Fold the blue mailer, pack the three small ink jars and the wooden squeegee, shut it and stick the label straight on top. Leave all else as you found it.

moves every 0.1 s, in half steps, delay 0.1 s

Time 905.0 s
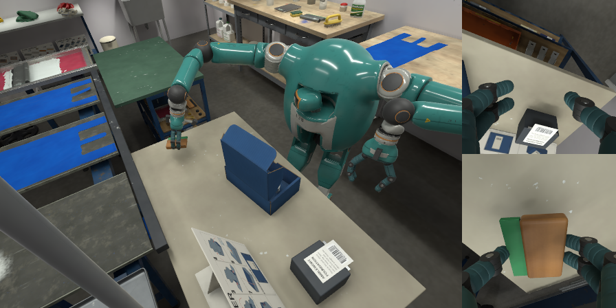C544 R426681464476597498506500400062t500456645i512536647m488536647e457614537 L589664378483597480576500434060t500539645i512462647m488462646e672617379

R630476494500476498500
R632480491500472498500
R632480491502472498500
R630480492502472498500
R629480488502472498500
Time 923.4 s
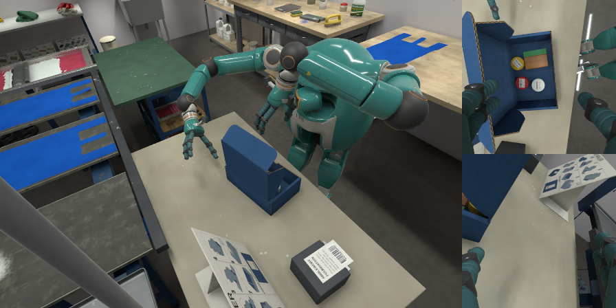C544 R455671422529554421439446442126t500425645i512574646m488574646e458636538 L518629416482597513581508558094t500556646i512445647m488444647e591597379

R498532424532518470500 L425506451509486489500
R518536417529516474500 L438520453508496483500
R532540415527516476500 L460522467506500487500
R538542417524514479500 L479522480503502492500
R540542436517510488500 L491534491501502490500
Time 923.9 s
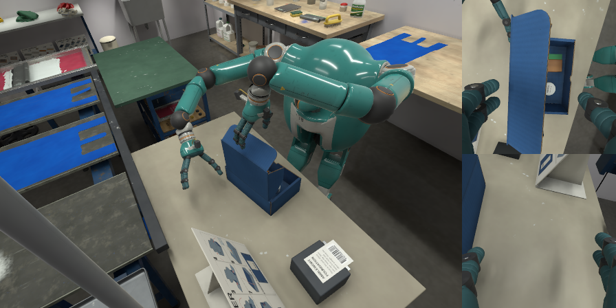C544 R458680402532567433421480442126t500425645i512574646m488574646e458637515 L503631405490598520576494565094t500556646i512445647m488444647e578598387

R541542461509506495500 L496550499499502488500
R537540477502502498500 L498558502497502488500e488520503
R534534484 L500552502499500490500e490516503
R523520491 L500530502499500494500
L500508500
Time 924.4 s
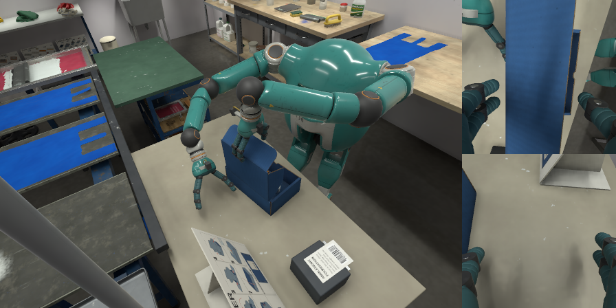C544 R469691392534570437418490444126t500425645i512574646m488574646e461642502 L502644404501598520575486564094t500556646i512445647m488444647e574603389

R502504502
hold
L500500500
hold
hold
L500498500
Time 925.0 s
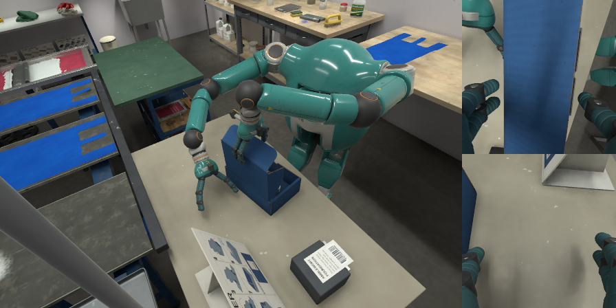C544 R470692391534570437418489444126t500425645i512574646m488574646e461642502 L502645404502598519575486564094t500556646i512445647m488444647e573603390

hold
hold
hold
L516502518491502491500
L533504534484504482500
L539508539490502481500e501480506
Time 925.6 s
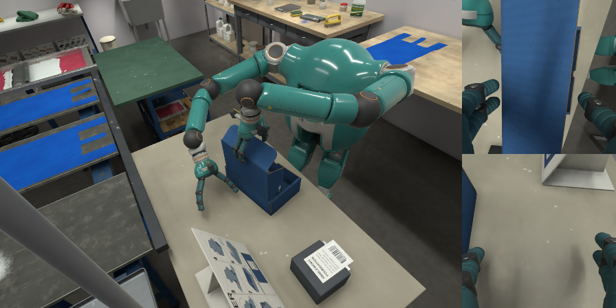C544 R470692391534570437418489444126t500425645i512574646m488574646e461642502 L504645407506599515575486564095t500556646i512445647m488444647e573602391

L543512537500500484500e510484497
L542516531508500485500e509502491
L538524529512500484500m500501500e507508489
R505502505 L532532526512500486500i500501500e507506491
R509498509 L525536521509500489500m500502500e505510491
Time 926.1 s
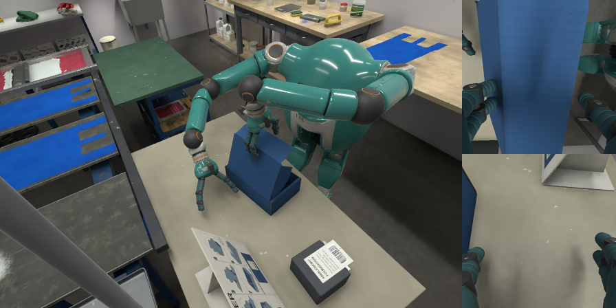C544 R470692391534570437418489444126t500425645i512574646m488574646e461643503 L515649416521596517573473563096t500556646i512444647m488443647e575601388

R511496509 L516542514
R513504510 L507548505502500500500i500501500m500502500
R511498509500500500500 L502528500
R511500511 Li500501500
R511500511e497490508
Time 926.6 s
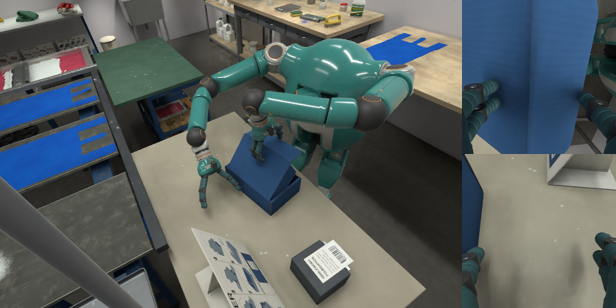C544 R473692394534570437418489444126t500425645i512574646m488574646e460642505 L518658419523595520572470562094t500556646i512445646m488445647e576605387

R511500509
hold
hold
hold
Lm500499500
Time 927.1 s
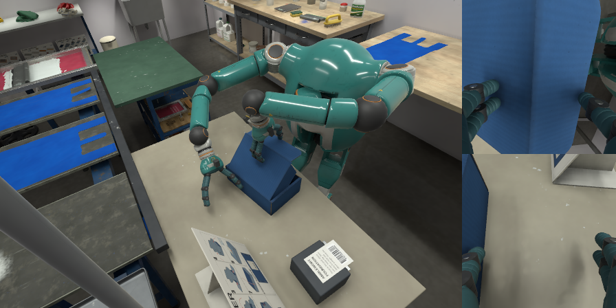C544 R475692395534570437418489444126t500425645i512574646m488574646e460641507 L518658419523595520572469562094t500556646i512445646m488445646e576605387

L500502500498500500500t500496500i500505500m500505500
Rt500499500 L498512498495502505500t500488500i500513500m500512500
L496520497491502511500i500501500m500501500
L498518498488500516500i500497500m500497500
L500514500486500518500t500503500i500501500m500501500
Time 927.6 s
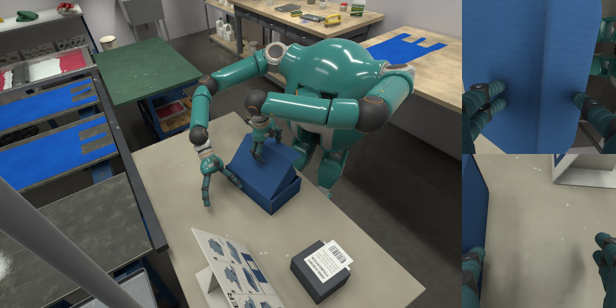C544 R475692395534570437418489444126t500426646i512574646m488574646e460641507 L518661418518597515574477563080t500548646i512451646m488451646e577605386

L500512500484500518500t500501500i500508500m500508500
L500510500484500518500m500509500
L498510500486500518500t500497500i500508500m500508500
Rt500498499 L498510498486500518500t500495500i500506500m500506500
L496510497488500516500t500495500i500505500m500505500
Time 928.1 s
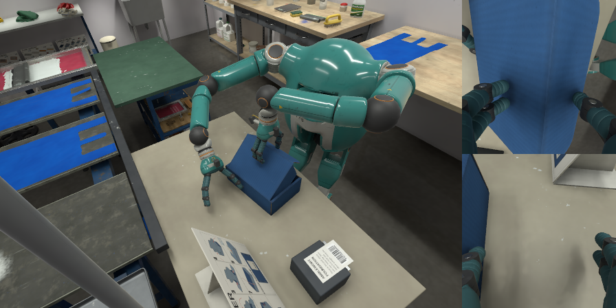C544 R475692395534570437418489444126t500426646i512574646m488574646e460641507 L517664418501600500576499565074t500549646i512458646m488458646e582603383

L495510495488500516500t500494500i500505500m500504500
L493512495490500513500t500494500i500505500m500504500
L493510495489500511500t500494500i500504500m500504500
L493510493491500509500t500494500i500504500m500505500
L491510491495500509500
